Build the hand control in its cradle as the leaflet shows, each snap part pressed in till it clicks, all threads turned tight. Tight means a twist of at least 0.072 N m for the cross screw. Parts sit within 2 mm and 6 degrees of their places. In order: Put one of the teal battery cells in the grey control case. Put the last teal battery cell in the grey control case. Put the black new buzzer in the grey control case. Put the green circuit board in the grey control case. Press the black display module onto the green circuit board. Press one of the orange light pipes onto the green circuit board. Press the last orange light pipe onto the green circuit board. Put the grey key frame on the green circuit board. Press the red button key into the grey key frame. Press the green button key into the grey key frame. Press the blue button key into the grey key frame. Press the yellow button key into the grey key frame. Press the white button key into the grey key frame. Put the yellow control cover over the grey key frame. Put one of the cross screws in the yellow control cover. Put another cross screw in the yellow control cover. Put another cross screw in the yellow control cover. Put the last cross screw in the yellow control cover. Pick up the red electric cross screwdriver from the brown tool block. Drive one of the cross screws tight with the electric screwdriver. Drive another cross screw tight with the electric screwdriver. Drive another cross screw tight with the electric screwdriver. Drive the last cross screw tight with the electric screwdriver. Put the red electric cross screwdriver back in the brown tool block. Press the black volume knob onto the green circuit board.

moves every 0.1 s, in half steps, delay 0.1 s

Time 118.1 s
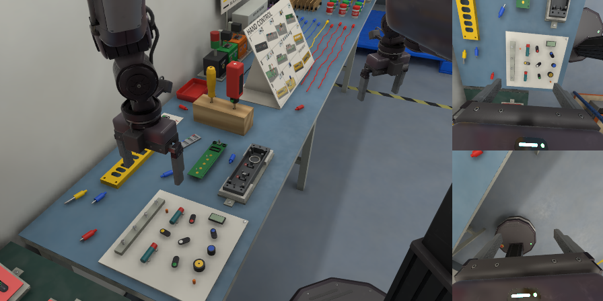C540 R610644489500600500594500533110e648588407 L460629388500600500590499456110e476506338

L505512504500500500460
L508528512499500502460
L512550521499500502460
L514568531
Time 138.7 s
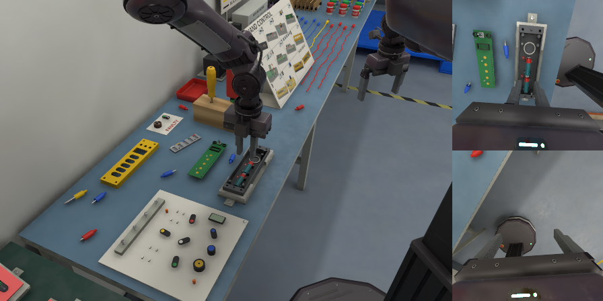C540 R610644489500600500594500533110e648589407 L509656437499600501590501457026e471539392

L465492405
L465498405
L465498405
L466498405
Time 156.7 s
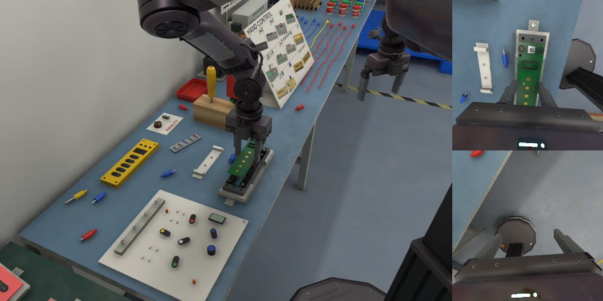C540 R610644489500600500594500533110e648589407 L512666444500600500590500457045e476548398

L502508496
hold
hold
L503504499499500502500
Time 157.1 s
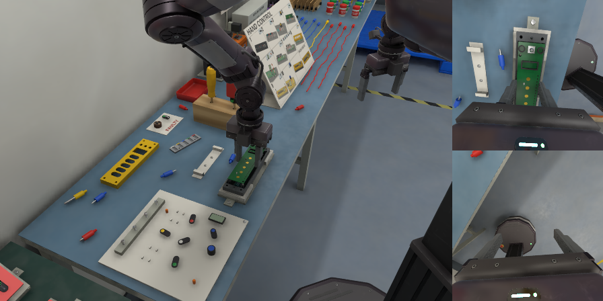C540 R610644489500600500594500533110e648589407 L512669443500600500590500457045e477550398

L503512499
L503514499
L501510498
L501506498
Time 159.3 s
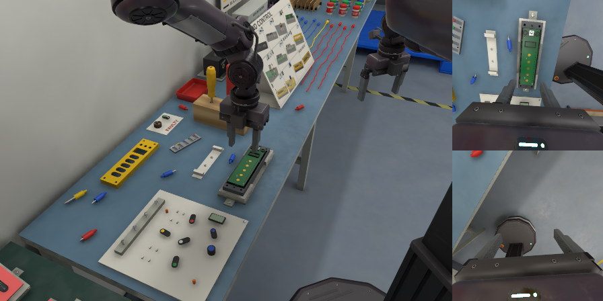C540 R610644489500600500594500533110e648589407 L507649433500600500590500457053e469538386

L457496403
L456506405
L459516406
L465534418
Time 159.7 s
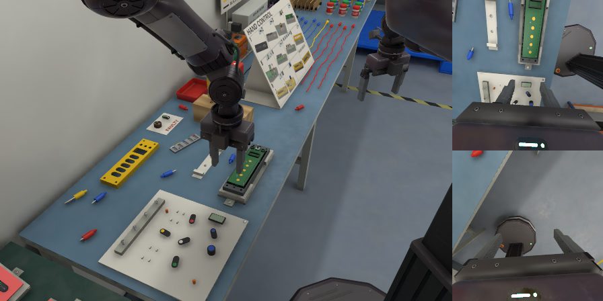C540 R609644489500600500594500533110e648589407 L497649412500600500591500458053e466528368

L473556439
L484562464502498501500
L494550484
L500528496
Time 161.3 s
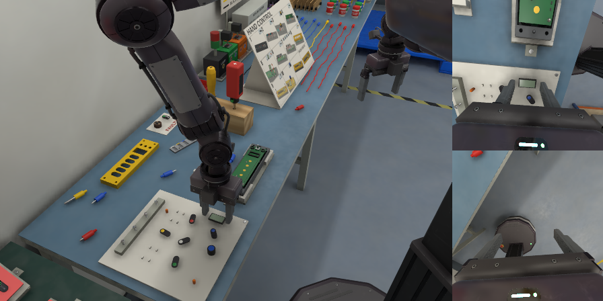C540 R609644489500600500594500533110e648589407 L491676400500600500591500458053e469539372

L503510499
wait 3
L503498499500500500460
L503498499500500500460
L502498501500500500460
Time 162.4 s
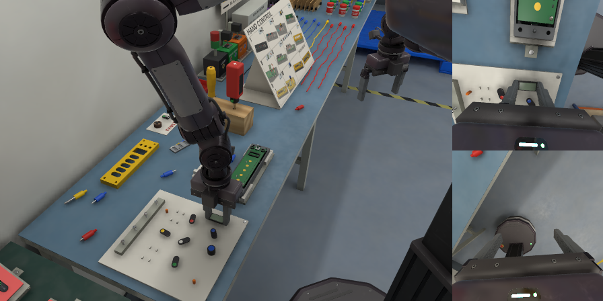C540 R610644489500600500594500533110e648589407 L491678400500600500591500458038e470541373

hold
L503490499
L503474499
L504450502
L505426503
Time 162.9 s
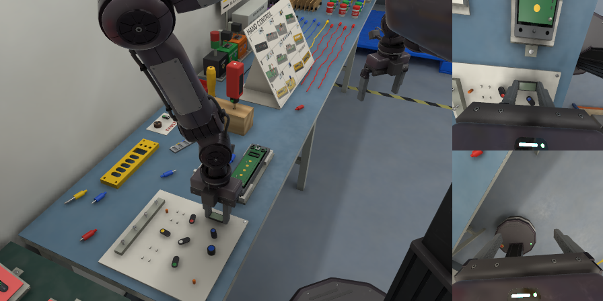C540 R609644489500600500594500533110e648589407 L491676400500600500591500458038e469539371

L510414516
L522414539
L533434562
L540462580e498516547
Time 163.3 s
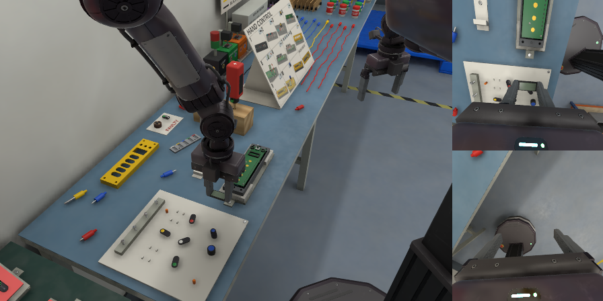C540 R610644489500600500594500533110e648589407 L494659404500600500591500458038e467529365

L545482593e502532573
L546492596e508538583
L547498594499500502500
L548498592
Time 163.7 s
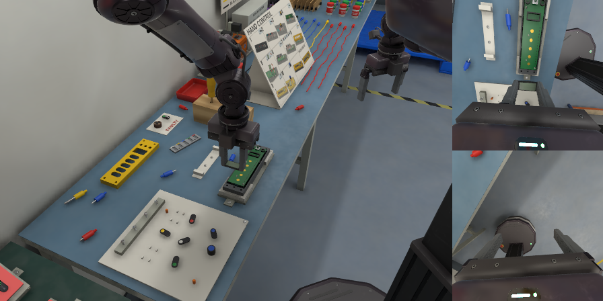C540 R609644489500600500594500533110e648589407 L503653424500600500591500458038e467534378

L546504592
L547512590502502501500
L541530578
L530554560
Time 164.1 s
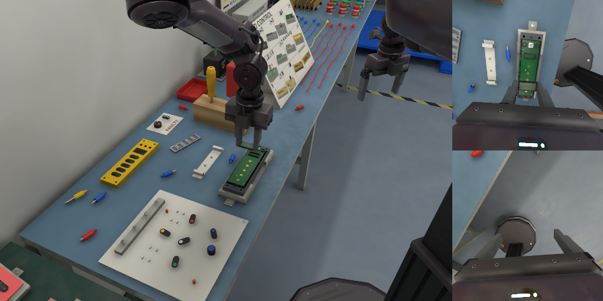C540 R610644489500600500594500533110e648589407 L512655444499600500590501457038e473543396

L519560535
L508548512e525522527
L503528499
L501510498
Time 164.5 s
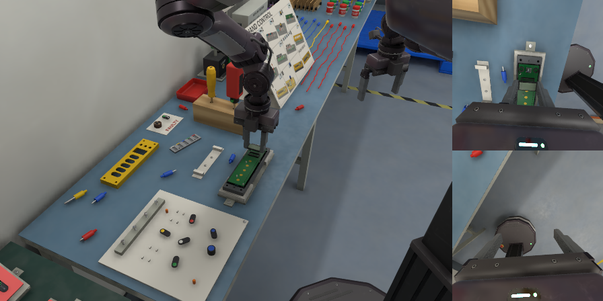C540 R610645489500600500594500533110e649589407 L517667453499600500590501457038e481551406

hold
L501498498
hold
L503502499
L503506499498500499500
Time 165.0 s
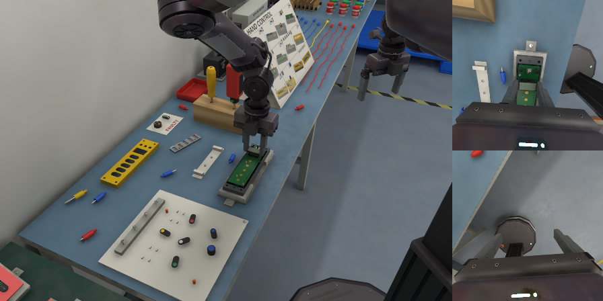C540 R610644489500600500594500533110e648589407 L517668453499600500590501457038e482551407

L503508499
L502508501
L503506499
hold
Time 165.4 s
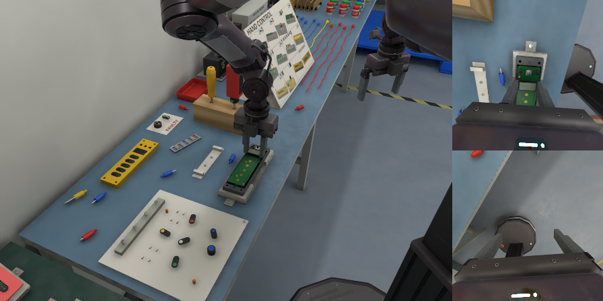C540 R610644489500600500594500533110e648589407 L517670454500600499590500457038e483552407

hold
L501508498
L501516498
L501524498
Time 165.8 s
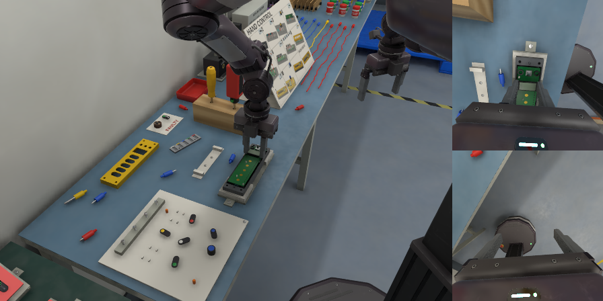C540 R610644489500600500594500533110e648589407 L517670454500600500590500457038e483552408

L501530498
L501530498
L501528498
L501516498
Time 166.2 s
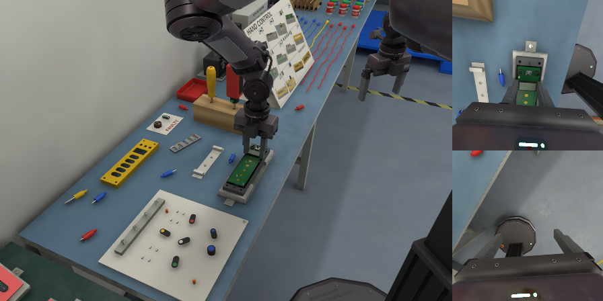C540 R610644488500600500594500533110e648589407 L517670454499600500590500457038e484553408

L501504498
L501502498
hold
hold
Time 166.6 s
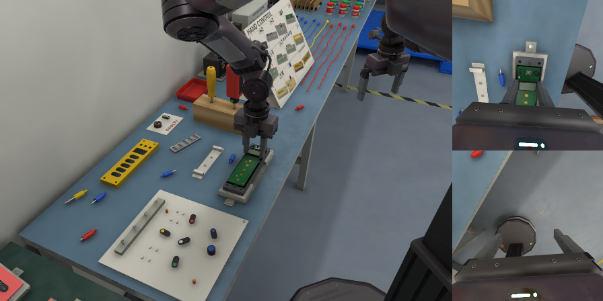C540 R609645489500600500595500533110e648589407 L517670454500600499590500457038e483553407

hold
L502502496500500500510
L502502496500500500507
hold
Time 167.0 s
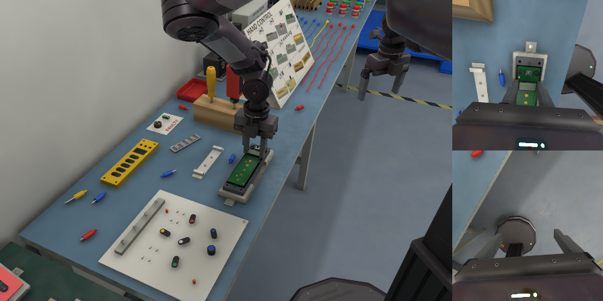C540 R610644489500600500594500533110e648589407 L517670454500600500590500457038e483553407

hold
L501498498
L503482499
L501462498
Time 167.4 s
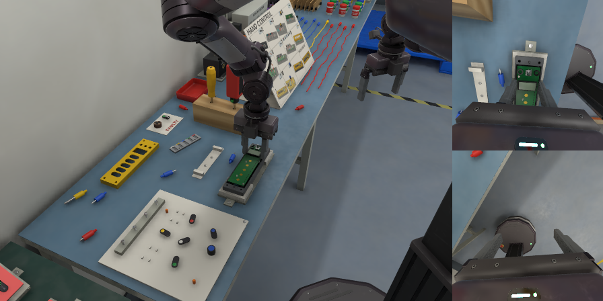C540 R610644489500600500594500533110e648589407 L517670453500600500590500457045e483553407

L495436496500504500500
L488420488500508500500
L469420472500516500500e460446468
L449434457500526500500
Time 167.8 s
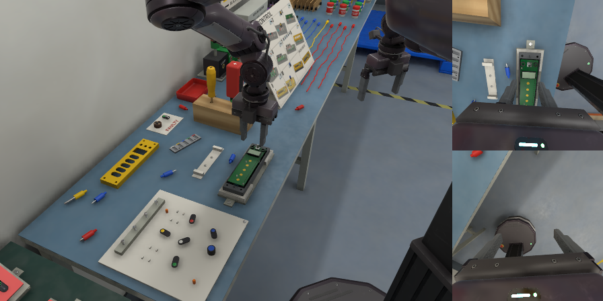C540 R610644489500600500594500533110e648589407 L515656452500600500588500453045e477547403

L438458447500532500500
L434482443500534500500
L435494441500536500500
L436498444500536500500
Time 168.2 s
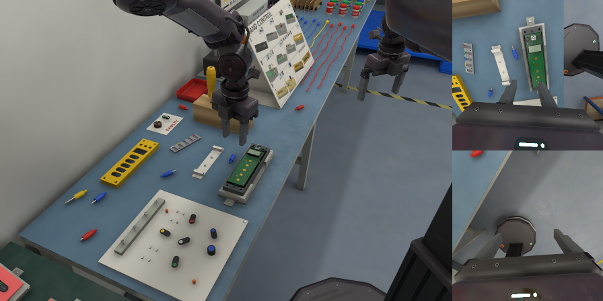C540 R610644489500600500594500533110e648589407 L501648441500600501574500433045e469536390

L433500445499536502500
L434500443499536502500
L434498443500534500500
L434498443500534500500
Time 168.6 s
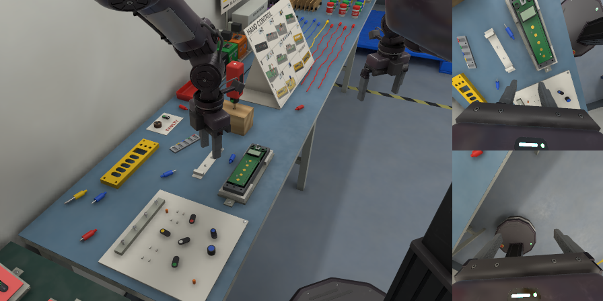C540 R610644489500600500594500533110e648589407 L485648429500600500553500415045e466530377

L434498443500536500500
L436500444500536500500
L436508444500536500500
L436520447500534500500
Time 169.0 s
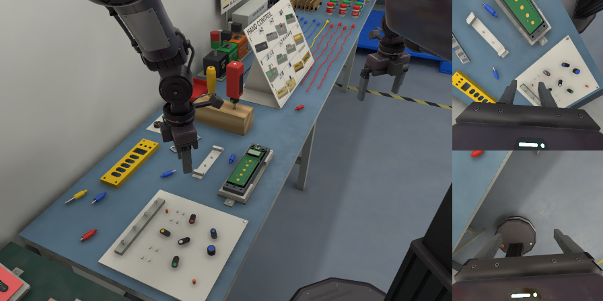C540 R609644489500600500594500533110e648589407 L470649416500600500528500404045e466524366

L447542453502530501500
L459558464502522501500
L478554481499514502500
L492538494e499520530
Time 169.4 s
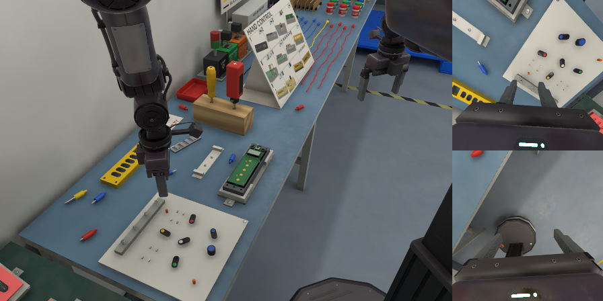C540 R609644489500600500594500533110e648589407 L459659407500600501509501400045e466525365

L501518498
hold
L503498497
hold
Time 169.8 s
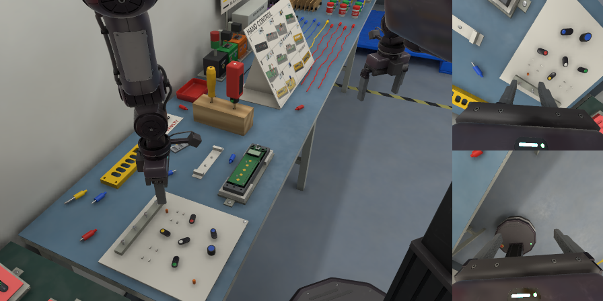C540 R610644489500600500594500533110e648589407 L459663407500600500507500400045e466528369

hold
hold
L503516499500500500470
L503534499
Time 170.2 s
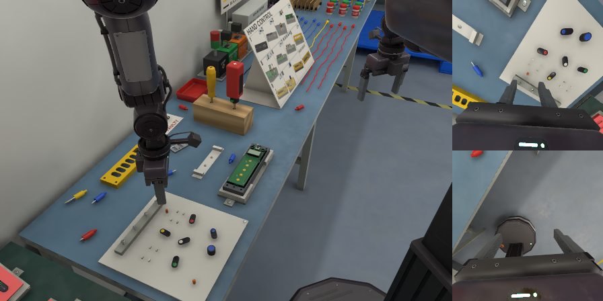C540 R609644489500600500594500533110e648589407 L458663407500600500508500400045e466528369

L503550499
L501556498
L501546498
L503530499
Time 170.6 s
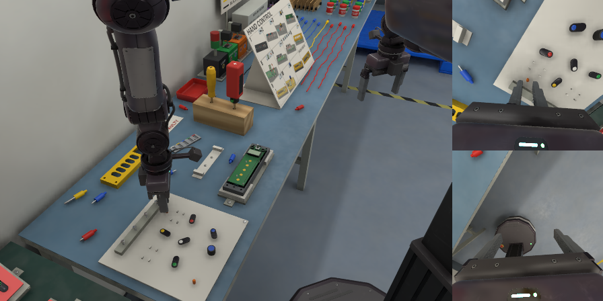C540 R609644489500600500594500533110e648589407 L459675407500600500508500400015e468535375

L503514499
hold
hold
L503496499500500500485
hold
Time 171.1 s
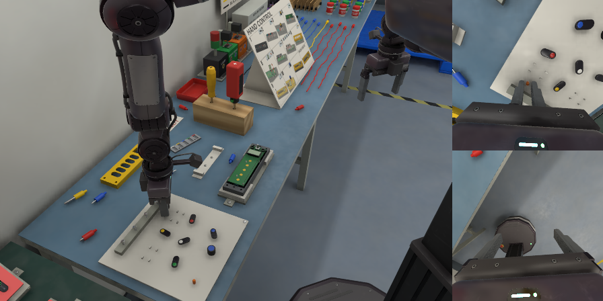C540 R610644489500600500594500533110e648589407 L459678407500600500508500400015e469539377

hold
hold
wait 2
L503496499
L501482498
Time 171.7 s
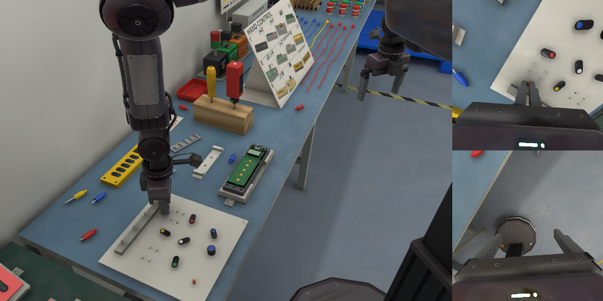C540 R610644489500600500594500533110e648589407 L459678407500600500508500400005e469539377

L503464499
L504440500
L509420504500502500500
L522414519500506500500
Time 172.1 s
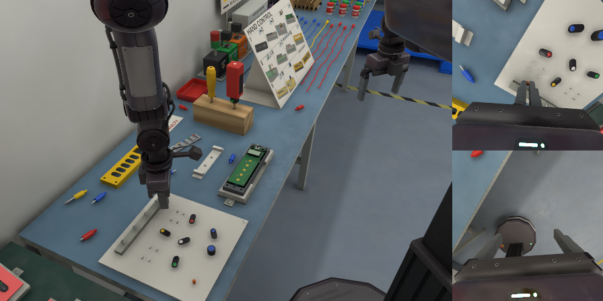C540 R609644489500600500594500533110e648589407 L459670407500600500508500400005e467533373

L541420536500510500500
L557444553498514499500
L569470565498518499500e497504536
L576488570500520500500e498514552
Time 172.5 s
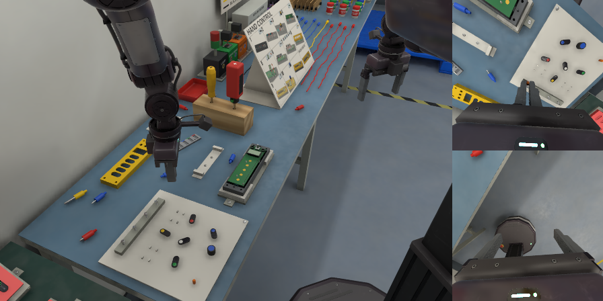C540 R610644489500600500594500533110e648589407 L466654414500600500501500400005e466526367

L575496572500520500500e501520560
L576500570500520500500
L576498570500518500500
L577498568500518500500
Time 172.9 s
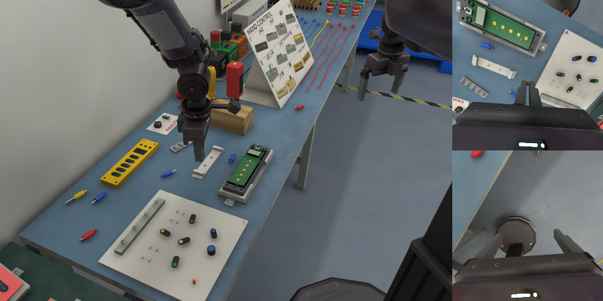C540 R609644489500600500594500533110e648589407 L482653430500600500485500401005e466530380

L577498571500520500500
L576498570500520500500
L574500569502520501500e529520581
L574510569502518501500
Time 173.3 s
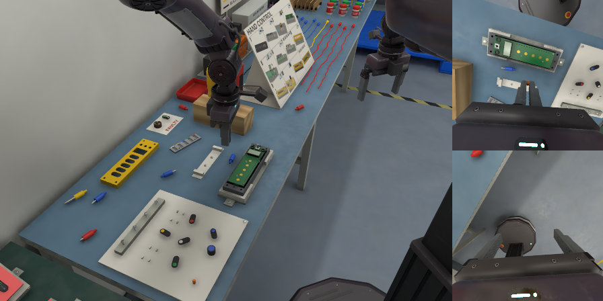C540 R610644489500600500594500533110e648589407 L499653446500600500471500404005e470536395

L571522566500518500500
L556542550500514500500
L538560533500508500500
L519554515502504501500
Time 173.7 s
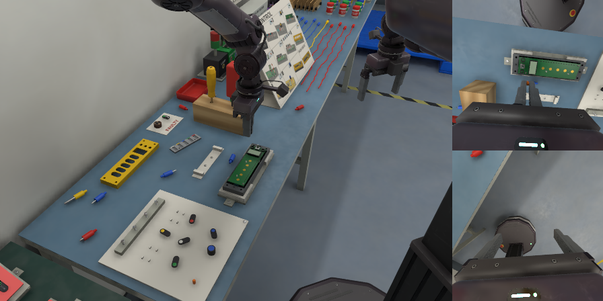C540 R610644489500600500594500533110e649589407 L513658460500600500459500409005e479542412

L505536503503502499500
L499518497
hold
L501500498
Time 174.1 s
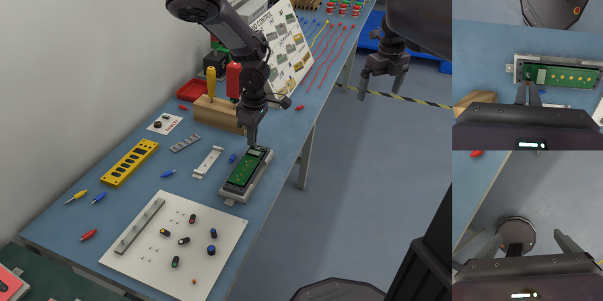C540 R610644489500600500594500533110e649589407 L516667462500600501457501410005e484547415

hold
L503498499
hold
L501500498
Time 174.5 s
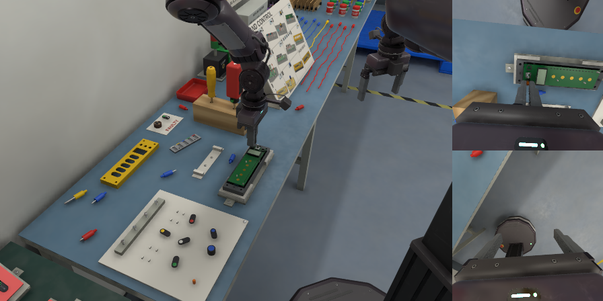C540 R610644489500600500594500533110e648589407 L516668462500600501457501410005e484547415

L500506500499500502500
L501510498
L503510499
L503506499
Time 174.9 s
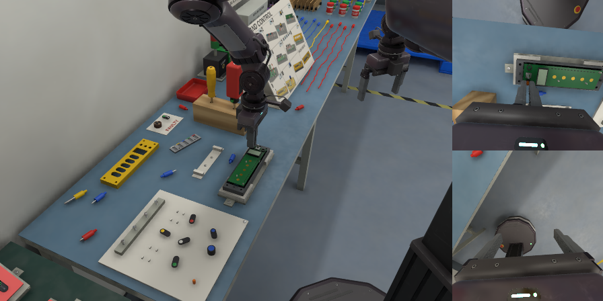C540 R610644489500600500594500533110e648589407 L516669462500600500457500410005e485548416

hold
hold
L503498499
L503496497500502500500
L503498499
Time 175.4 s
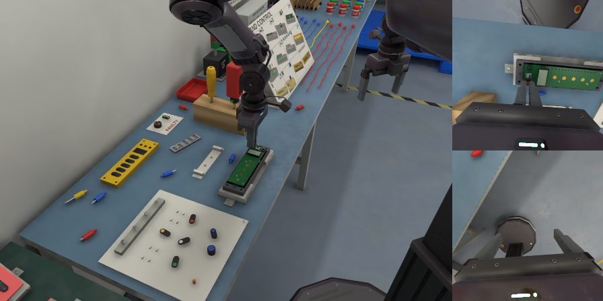C540 R610644489500600500594500533110e648589407 L516669462500600500457500410005e486549416

L501504498
hold
hold
hold
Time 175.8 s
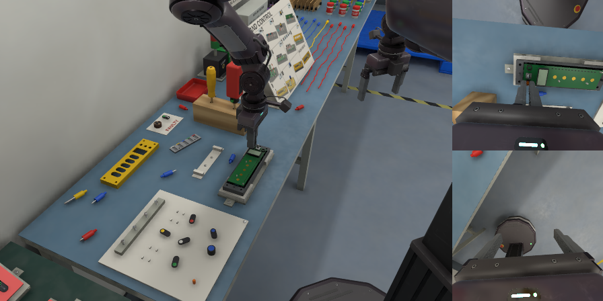C540 R610644489500600500594500533110e648589407 L516669462500600500456500410005e486549416

hold
L503510499
L503516499
L501524498
L501530498
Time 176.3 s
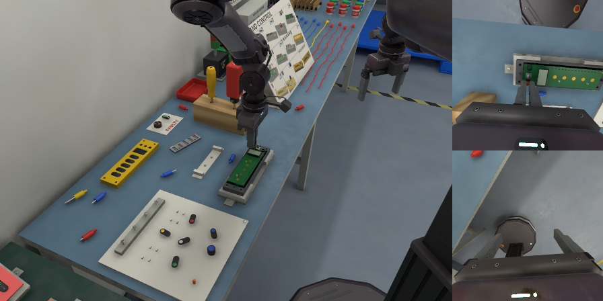C540 R610644489500600500594500533110e648589407 L516669462499600500456500410005e486549416

L501532498
L502530496
L501516498
L501504498
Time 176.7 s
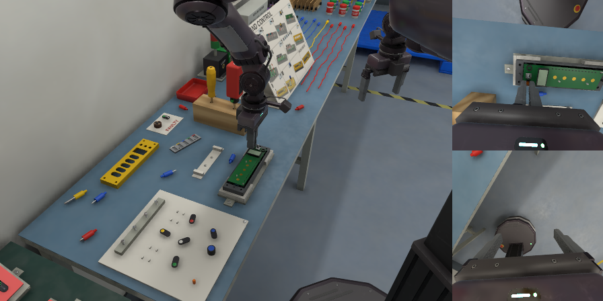C540 R610644489500600500594500533110e648589408 L516670462499600500456500410005e487549417

L503502499
L503502499
hold
hold
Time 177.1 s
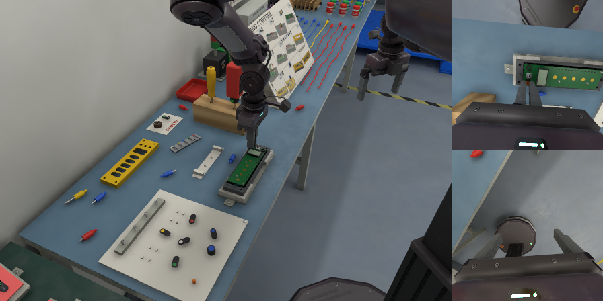C540 R610644489500600500594500533110e648589407 L516670462500600500456500410005e486549416

L503502499500500500510
L503502499500500500508
hold
hold
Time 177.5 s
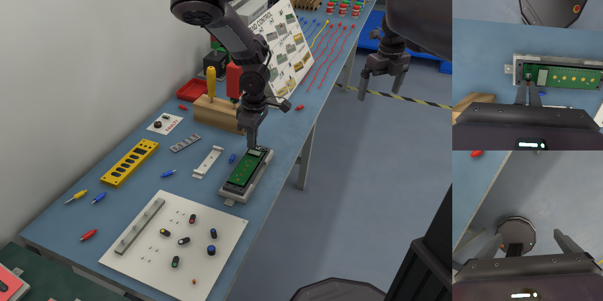C540 R610644489500600500594500533110e648589407 L516670462499600500456499410005e486549416

hold
hold
L501496498
L501482498
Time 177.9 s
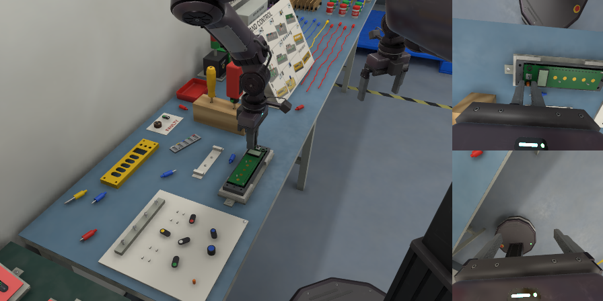C540 R610644489500600500594500533110e648589407 L516670462500600500456500410013e486549416

L501464498e486478498
L499440488e474464490
L493424472e462456474
L484428449e453454454
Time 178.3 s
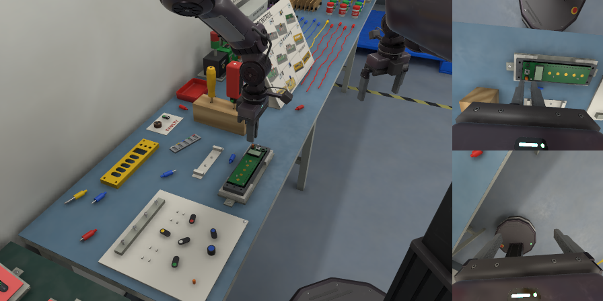C540 R610644489500600500594500533110e648589407 L515660461500600500456500410013e482544415

L477444426
L472468408
L468488402
L469498400
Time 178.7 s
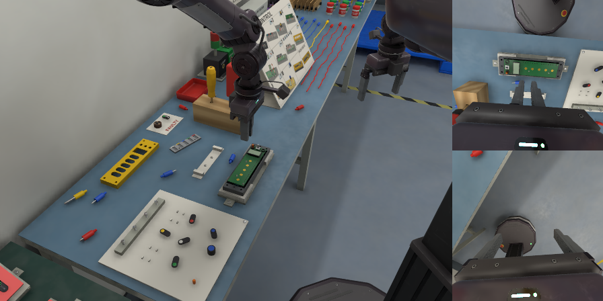C540 R610644489500600500594500533110e648589407 L510650444499600500456500410013e472536401

L471500401
L472500399
L469500400
L469500400501500498500
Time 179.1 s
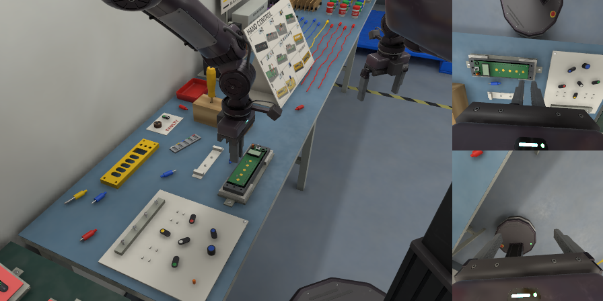C540 R609644489500600500594500533110e648589407 L502650422500600500456500410013e467531382

L471498401
L471498401
L468498402
L471500401
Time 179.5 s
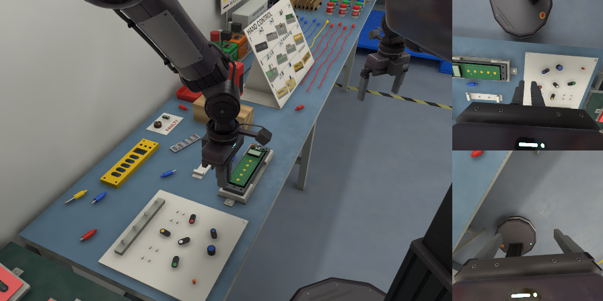C540 R609644489500600500594500533110e648589407 L495650400500600500456500410013e467523362

L471500401
L471498401
L469500400
L468506402
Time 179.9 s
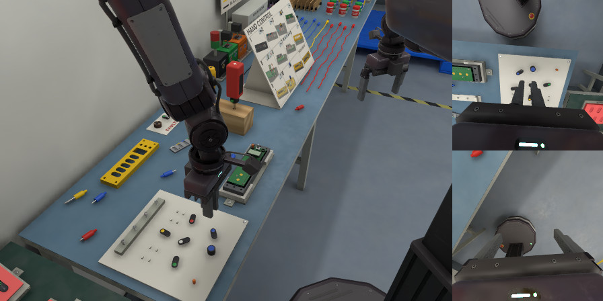C540 R610644489500600500594500533110e648589407 L488650379500600500456501410013e470514348

L471514405
L476534423
L481552441
L491550467
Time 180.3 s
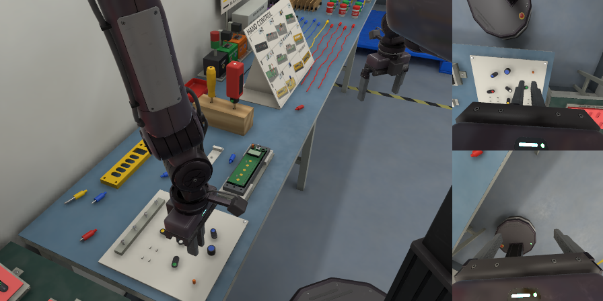C540 R610644489500600500594500533110e648589407 L481656360500600501456501410013e472511345

L499536488
L502518496
L503504497
hold
